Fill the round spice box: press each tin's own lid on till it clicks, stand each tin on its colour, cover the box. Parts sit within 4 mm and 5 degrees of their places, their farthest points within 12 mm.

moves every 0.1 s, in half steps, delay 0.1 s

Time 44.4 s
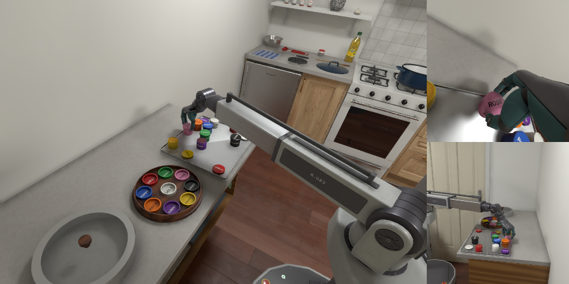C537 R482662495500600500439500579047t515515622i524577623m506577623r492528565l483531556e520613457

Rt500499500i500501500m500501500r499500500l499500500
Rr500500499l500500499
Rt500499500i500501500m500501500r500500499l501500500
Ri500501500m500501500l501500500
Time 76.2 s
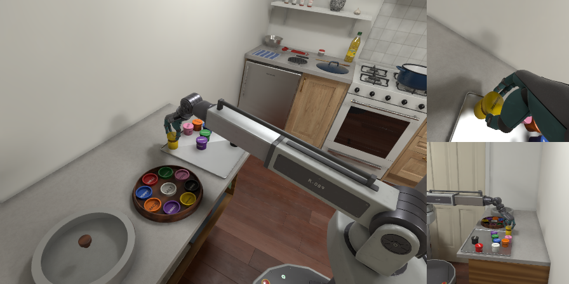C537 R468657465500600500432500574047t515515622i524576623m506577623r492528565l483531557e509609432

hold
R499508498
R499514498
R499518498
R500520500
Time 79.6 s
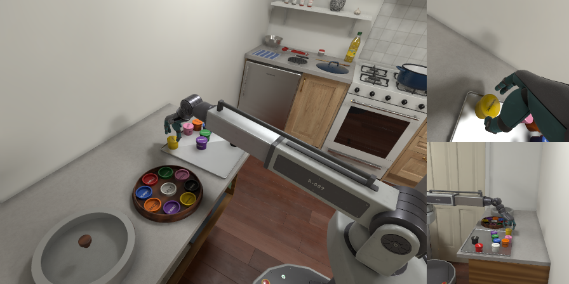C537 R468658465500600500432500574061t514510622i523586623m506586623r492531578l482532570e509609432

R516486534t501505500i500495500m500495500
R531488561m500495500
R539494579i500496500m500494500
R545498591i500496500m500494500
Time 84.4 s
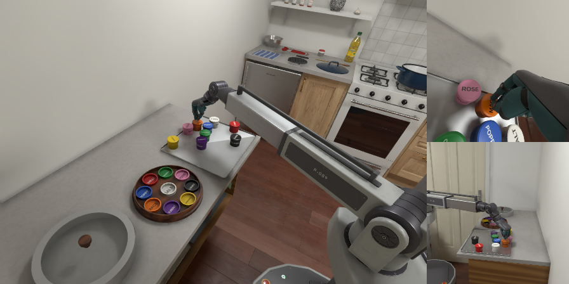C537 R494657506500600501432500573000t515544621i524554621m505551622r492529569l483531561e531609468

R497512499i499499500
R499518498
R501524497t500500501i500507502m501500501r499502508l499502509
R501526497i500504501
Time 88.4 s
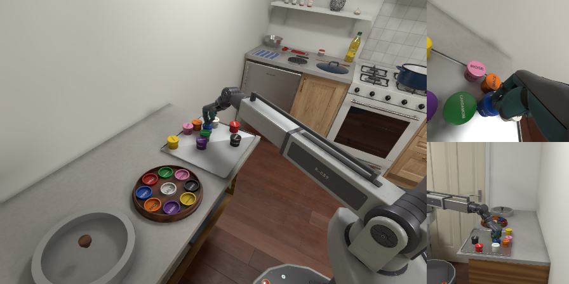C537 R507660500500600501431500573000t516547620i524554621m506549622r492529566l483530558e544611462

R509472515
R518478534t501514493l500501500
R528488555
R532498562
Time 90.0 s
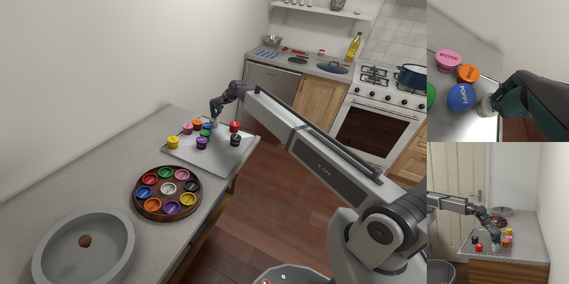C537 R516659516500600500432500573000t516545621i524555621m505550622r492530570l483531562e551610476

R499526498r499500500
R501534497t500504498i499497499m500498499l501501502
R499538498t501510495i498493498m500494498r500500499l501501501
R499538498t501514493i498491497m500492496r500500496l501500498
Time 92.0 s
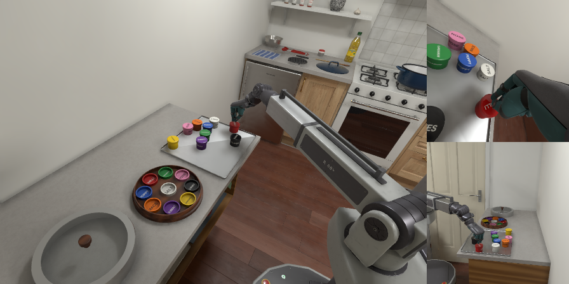C537 R543657508500600500431500573000t516546620i524555621m505549622r492529567l483530560e575609467

Rr500500502
Rl501501503
hold
R499504498
R499512498t499500500m499501501
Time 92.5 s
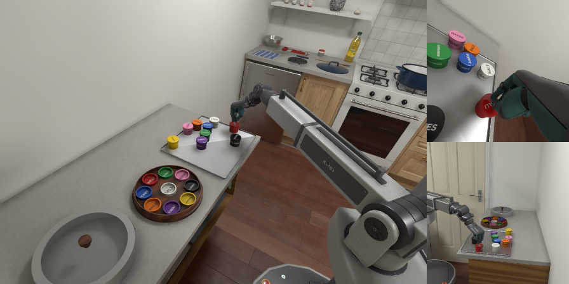C537 R543657508500600500432500573000t516546620i524555621m505550622r492530570l483531563e575609467

R497520499
R497522499
R497524499
R499532498
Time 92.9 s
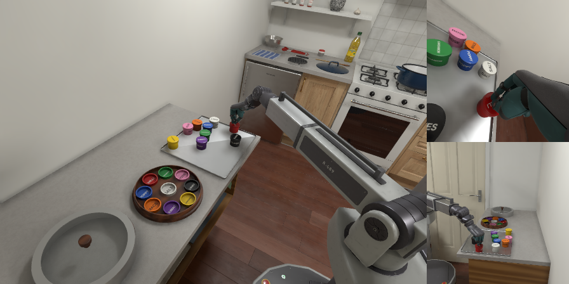C537 R543660508500600501432499573000t516546620i524555621m504548621r492530570l483531563e575612467

R499536498t500506498i499496499m500499500
R499536498t501512495i498492498m500495498r500500497l501500499
R499528498t501514494r500499496l501500497
R499516498i498492497
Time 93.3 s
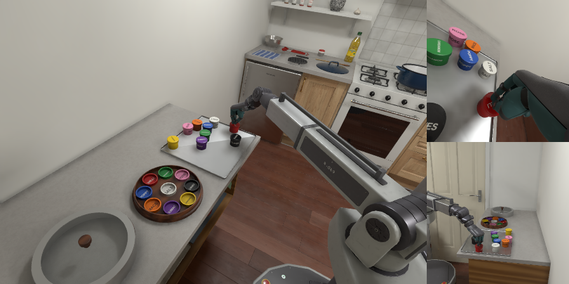C537 R543661508500600501431499573000t516548619i524554621m504547620r492529569l483531561e575612467

R498500501m501496498r500499496l500500497
R498486501r500500496
R498476492t502512495i497492497m501495498l500500498
R501474478r500500497l501500499
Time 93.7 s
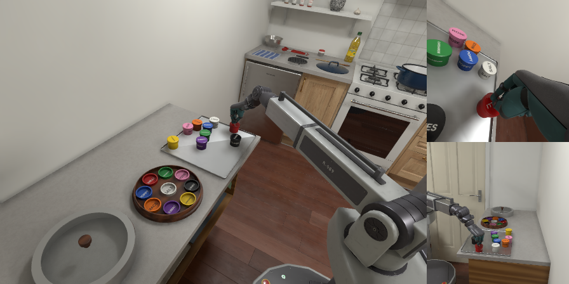C537 R543658508500600500431500573000t516548619i525554621m505547621r492529565l483531558e575610467

R498480454
R496488427t501512494m500495497
R494494408
R496498402
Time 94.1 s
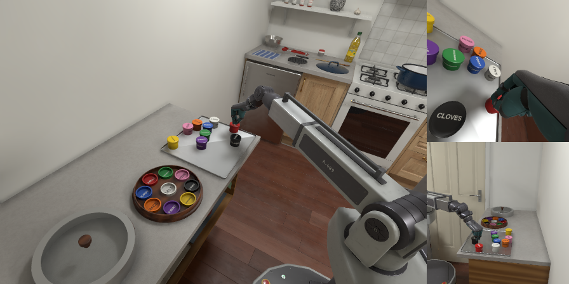C537 R543655494500600501432499573000t516548620i524555621m506547621r493528564l483531557e575607454

R496502411t500509496i498493498m500497498r499500498l500500499
R495506429t499499500i499498499m500502501r499500497l500500498
R497510455t498498500i500498499m499502501r499501499l501500501
R496510478t499498500i500498499m499502501r500501502l501500505
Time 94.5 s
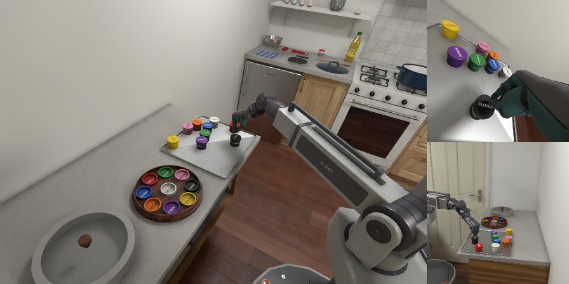C537 R543656480500600501432499573000t517547620i524555621m506548622r492528563l483531555e576608439

R498506490t499499500r500501505l501500506
Rl501500506
R497502499r499500503
hold
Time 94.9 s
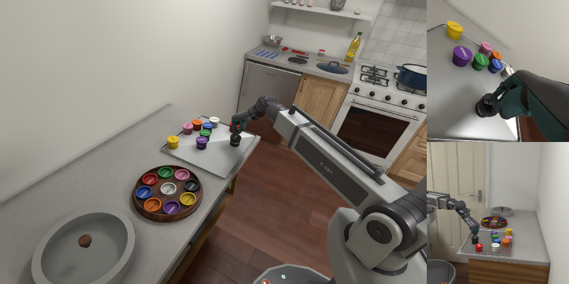C537 R543657478500600501432500573000t516547620i525555621m505549622r492529569l483531561e576609438

Rl500500502
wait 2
R498508501l501501502
R498516501
R497522499
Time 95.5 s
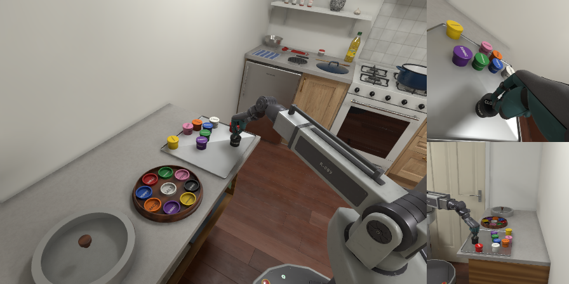C537 R543659479500600500432500573000t516547620i525555621m505549622r491529570l483531563e576610439

R497522499m499502501
R497524499r500500499
R497532499t500505498i498495499m500499500
R498532501t501511495i498492498m500496498r500500497l501500499
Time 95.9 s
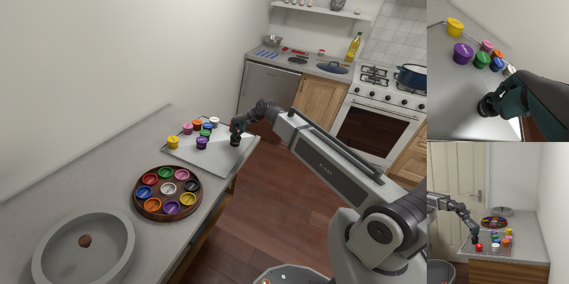C537 R542661478500600501432499573000t516547619i525555621m504548621r492529571l483531563e576612438

R498530501t502513494i498492497m500495498r500499496l501500497
R498520501i498492497l501500496
R498506501r500499496l501500497
R500492500t502512495r500500496l501500498
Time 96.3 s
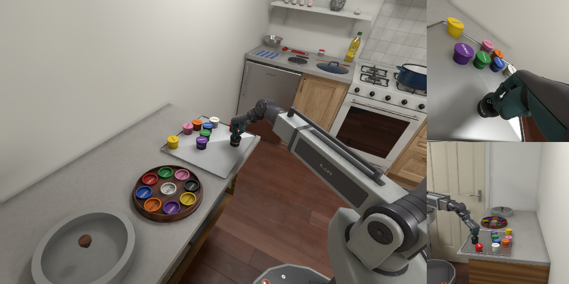C537 R542661478500600501431500573000t516548619i524554621m504546620r492528567l483531559e576612438

R498480501m501496498l501500498
R481474502r500500497
R458476504i497492497r500500497
R426484508
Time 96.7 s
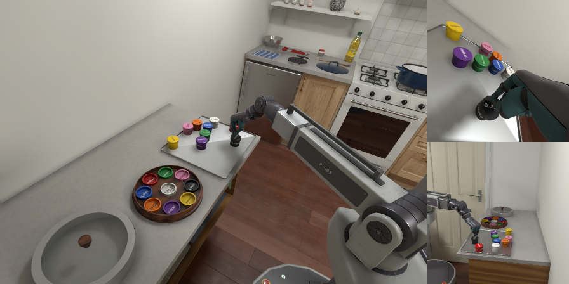C537 R538656479500600500432500573000t516549619i524554621m505547621r492528564l483531557e572608439

R400492512
R384498513t501512495
R384500513i498491497
R400504512t500504499i499495499m501499500r500500497l500500498
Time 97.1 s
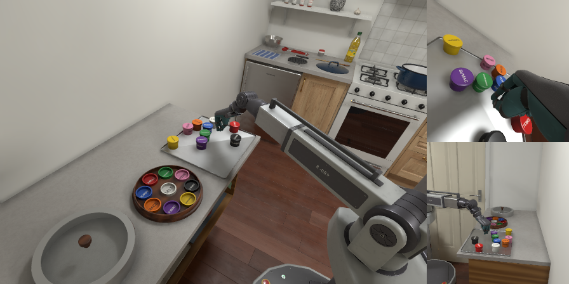C537 R517655481501600500432500573000t516549620i524555621m505547621r492528564l483531556e553607443

R420508509t499498500i500498499m501502501r500500498l501500500
R450510506t499497500r499501501l501500503
R474508501500498500500r499501504l501500506
R491506500i499498499r499501504l500500506
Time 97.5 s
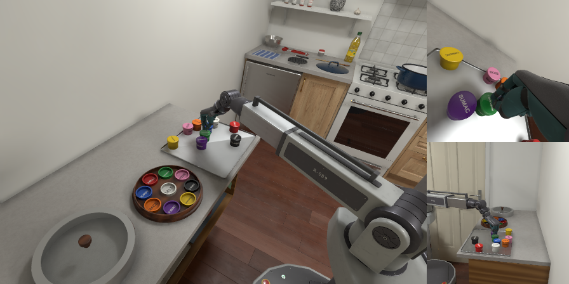C537 R505657483501600500431500573000t516547620i525555621m505548621r492529565l483531558e542609446

Rt499499500m500502501r500501503l500500505
Rr500501502
Rm499502501l501500503
hold
R499508498
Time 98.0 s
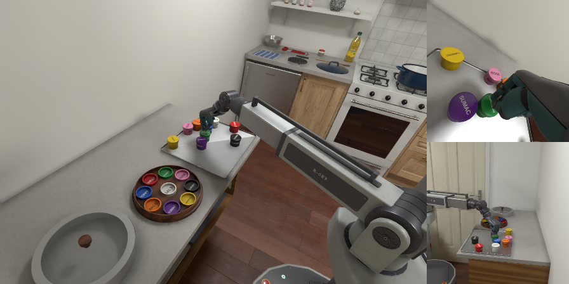C537 R505657483501600500431500572000t516547619i524555621m505548621r492530570l483531562e542609446

R499516498t500499500
R499522498m500503501
R500524500
R500526500
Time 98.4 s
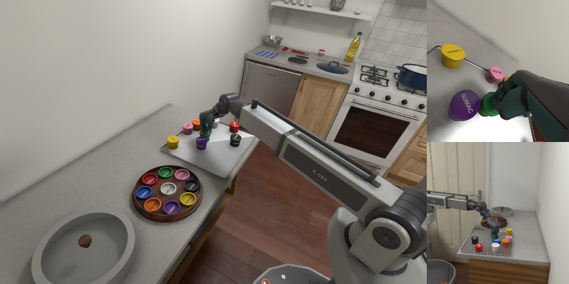C537 R505660483500600501431500572000t516547619i524555621m505547621r492530570l483531563e543612446

R499534498t500505498i499496498m500500501
R499536498t501511495i498492497m500496498r500499497l501501499
R499534498t501513495i498491497r500499496l501500498
R501522497l501500497
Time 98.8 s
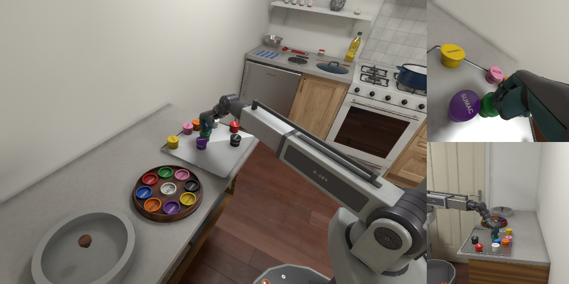C537 R505661483499600502431498572000t516548619i524555621m504546620r492529569l483531561e542613446

R502508499r500499496l501500497
R500494500m500496499r500500496
R499482498t501511495i497491497m501496498l500500498
R497472488r499500497
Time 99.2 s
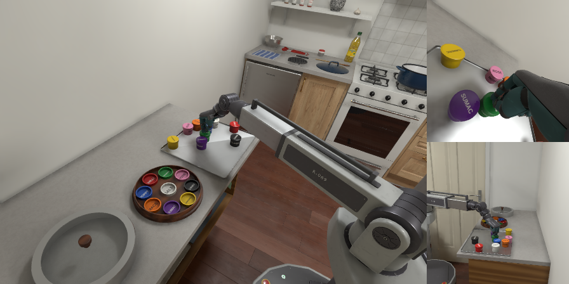C537 R505659483500600500431500572000t516549619i525555621m504546621r493529565l483531558e543611446

R493474477
R488484455i498491497
R484494437
R484502439
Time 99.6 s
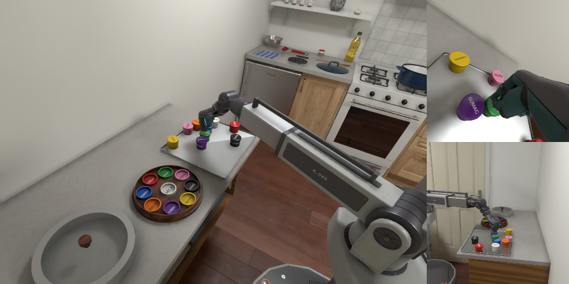C537 R503655474501600501431500572000t517549619i524555621m506546620r492529564l482531557e541607438

R489508452
R492510473t500508497i498493498m500498499r500500498l501501499
R497510488t499499500i499498499m500502501r500500497l501500498
Rt498498501i499499500m499503502r500501499l501500501
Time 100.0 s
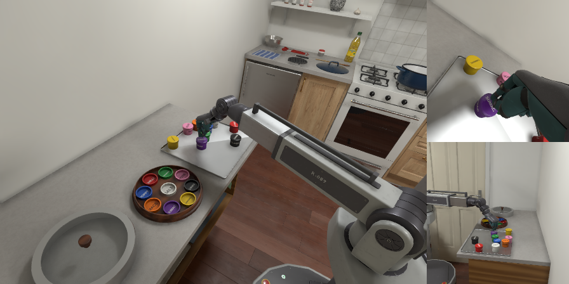C537 R502657468501600501431500572000t517549620i525555621m506547621r492529563l483531556e541609432

Rt498498500r500501502l501500505
Rt498498500i500499499r499501504l501500506
Rr499500504l501500506
R497502499t499498500r499500503
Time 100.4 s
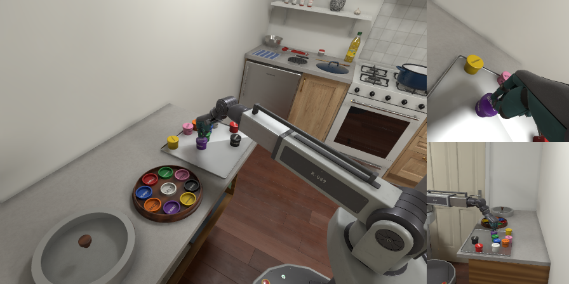C537 R502657468501600500431500572000t516548619i525556621m505547621r492529568l483531560e541609432

R497508499m500503501
R497516499l501501502
R497520499
R498524501
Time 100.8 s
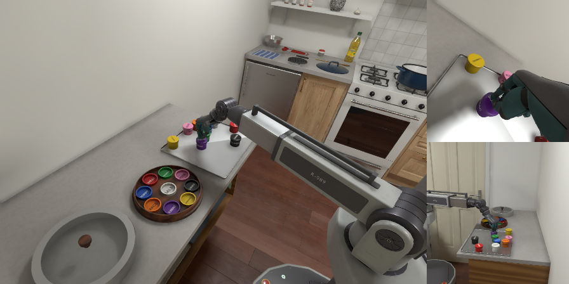C537 R501660468501600500431500572000t516547619i525556621m505547621r492530570l483531562e540611432

R500526500
R500534500t499501500i499497499m500502501r500501500l501500502
R500536500t500508497i498494498m500499500r500500499l501500501
Rt501512495i497492497m500496499r500500496l501500498
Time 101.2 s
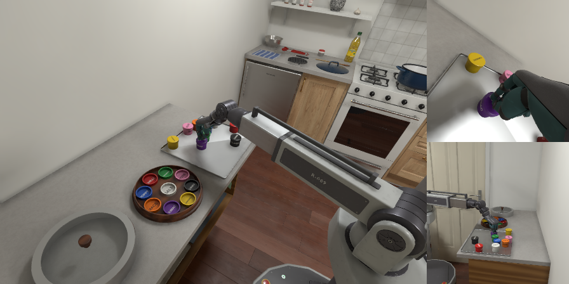C537 R501661468499600501431498572000t516547619i525555621m505547620r492530571l483531563e540613432

R500522500t501512495i497491497m500496498l501500497
R500508500l501500497
R500494500t501511495r500500496l501500497
R498482501t501512495r500500496
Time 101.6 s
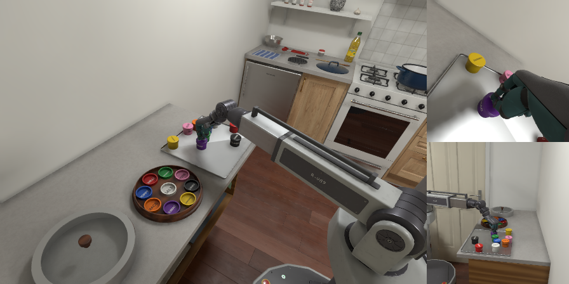C537 R501660468500600501431500572000t516549619i524555621m505546620r492530567l483531559e540612432

R484474499
R465476497r500499497
R433484494
R410492492
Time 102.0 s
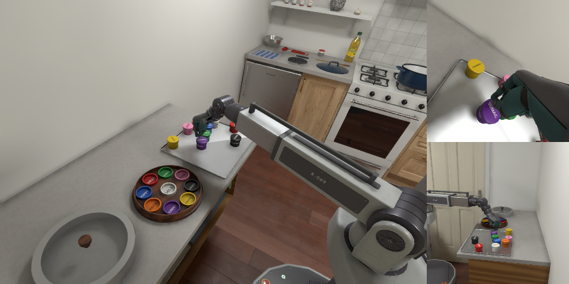C537 R494656467501600500431500572000t516550619i524555621m505546620r492529564l483531557e534608432

R394498490
R396502490
R410506492t501508496i498492497m501497499r500500498l500500499
R431508495t499498500i500498499m501502501r500500497l500500498
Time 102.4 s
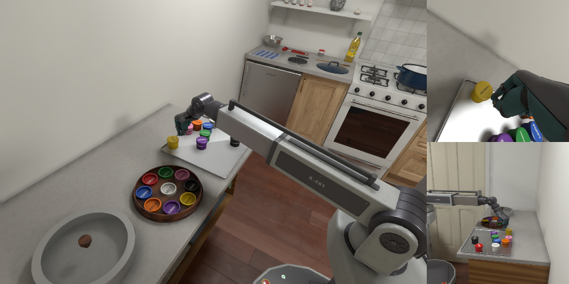C537 R474656465501600500431501572000t516550619i524555621m505547621r492529564l483531557e515607432

R459508497t499497501m501503502r499501499l501500501
R481508498i499498499m500502501r499501502l501500505
R495506498r499501504l501500506
Rt498498500i499498500m499502501r500500504l501501506
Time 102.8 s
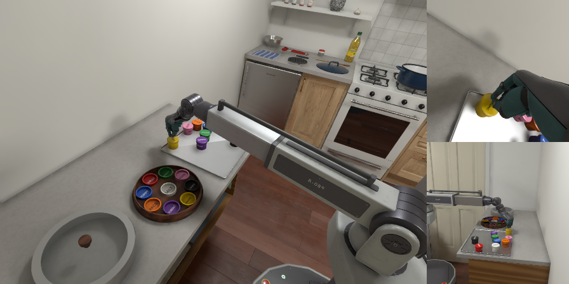C537 R468657464501600500431500572000t517548620i525557621m506547621r492529566l483530559e510609432

Rr500500503
Rl501501503
hold
Rm500503501l500500502
Rt499498500
R499500503
hold
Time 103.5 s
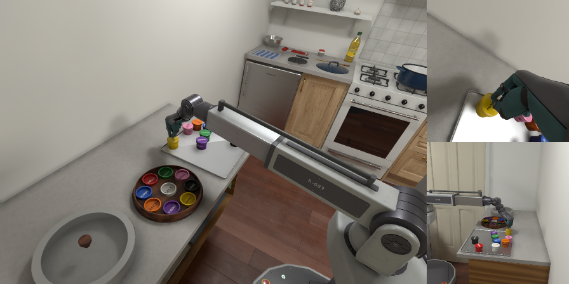C537 R468657464501600500431500572000t516547619i524556621m505547621r492530570l482531563e510609432

Rt499498501
R499500498
hold
R500504500
R498510501
R498518501
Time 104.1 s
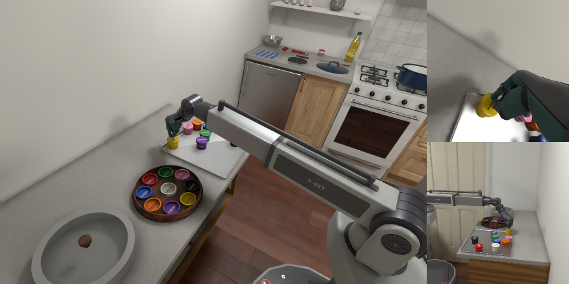C537 R468658465501600500431500572000t516547619i524556621m505547621r492530570l482531563e510610432

R499524498m499503502
R501526497
R503530496t500501499i499497499m500502501r499500500
R502536499t501508497i499493498m500499500r500500499
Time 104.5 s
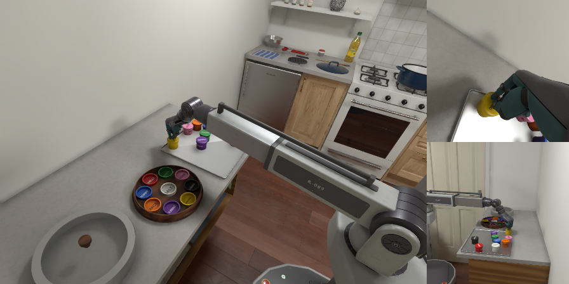C537 R468661465500600501431499572000t516547619i524556621m504547620r492530570l482531563e510612432

R502536499t501512495i498491497m500496499r500500496l501500498
R502530499m500496499r500499496l501500497
R500516500r500499496l501500496
R500502500t501511495r500500496l501500497
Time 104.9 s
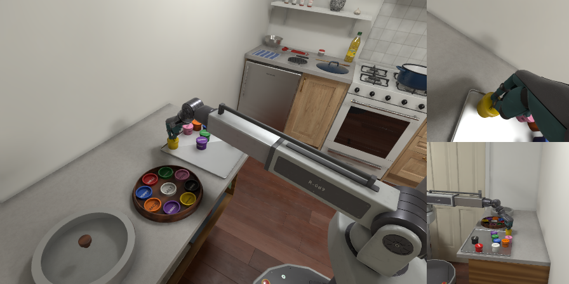C537 R468661465499600501431498572000t516549619i524555621m504545620r492529568l483531560e510612432

R500488500r500500496
R500478500t501511495i497491497m501497498
R500476500t501511495l501500499
R499486498
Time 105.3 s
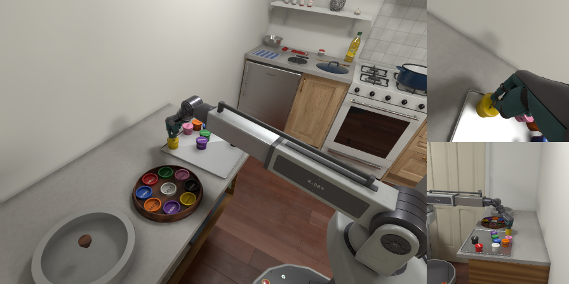C537 R468658465501600500431500572000t516549619i524555621m505546620r492529565l483531557e510609432

R497494499
hold
hold
R500500500t500508496i499493497m500499499r499500498l500500499
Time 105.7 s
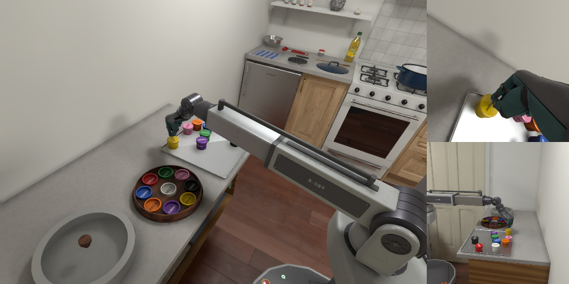C537 R468657465501600500431500572000t516549619i524555621m505546620r492529564l483531557e510608432

R503498507t500503498i499497499m500503500r499500499l500501500
R510492522t498484503i502511502m500513502r499500503l501499504
R519490544t498468504i501525503m500537505r500501510l500500509
R530492568t498461503i500528501m500539503r500501508l500500509
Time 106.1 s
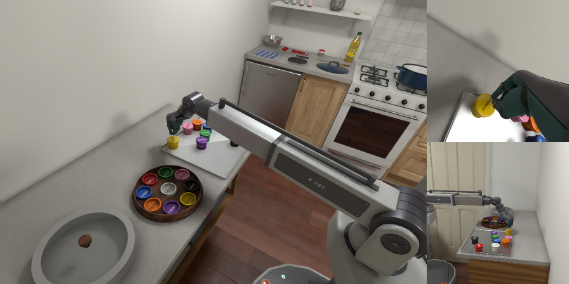C537 R470655469501600500431500572009t516538621i525565623m505559623r492529568l483530560e511607436

R537496584500502500500t499468501i499523500r500501505l500501507
R541500591i499511499r500501503
R539504588t500493499r500501503
R535508579m501501500r499501503l500501502
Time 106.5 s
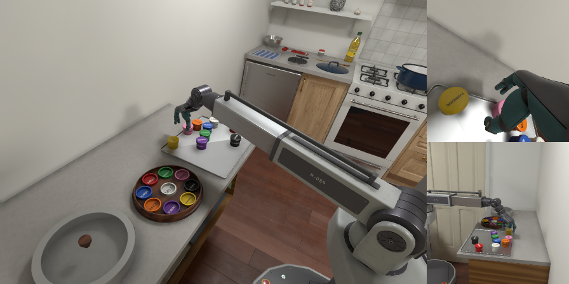C537 R478655487500600500432500573065t515508622i525587623m505587623r492530574l482531566e518607452

R525510557i499500500r499501503l500501502
R514512533m501500500l500501502
R505512515502502499500r500501502l500501502
R500508504l500501502
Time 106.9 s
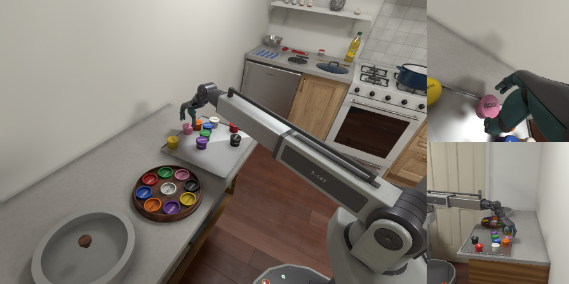C537 R482657496501600500432500573065t515508622i524588623m506587623r491531577l482532568e521609460

hold
Rl500500502
R499500498
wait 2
R497514499
R497526499
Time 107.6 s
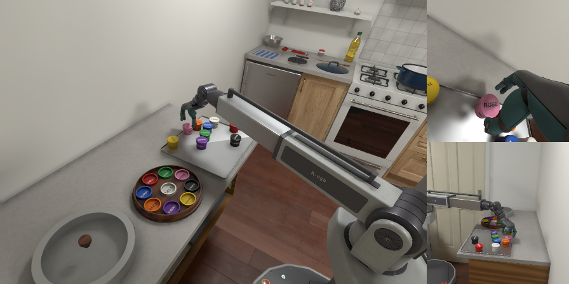C537 R482658496501600501432500574065t515508622i524587623m506587623r491532579l482532570e520610460

R499528498
R500522500
R500512500
hold
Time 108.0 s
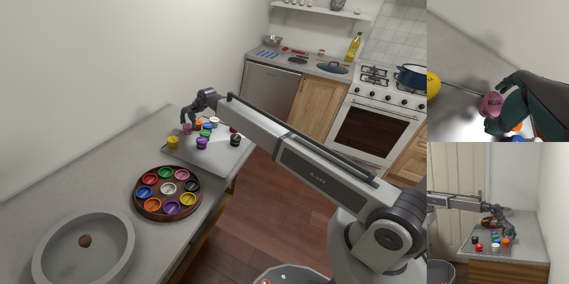C537 R482663496501600500432500574065t515508622i524587623m506587623r491532579l482532571e521614460

hold
Ri500499500m500498500
Rt500503500i500496500m500495500
R497498499
Ri500496500m500495500
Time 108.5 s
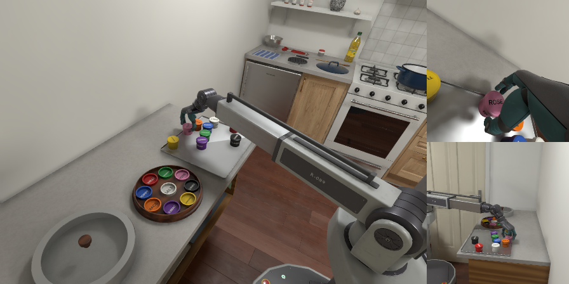C537 R482663496501600501432500574059t515510622i524584623m506583623r491532579l482532571e520614460

Rt500503501i500496500m500495500
Ri500496500m500495500
Rt500504500i500496500m500494500
Rt500504500i500496500m500494500
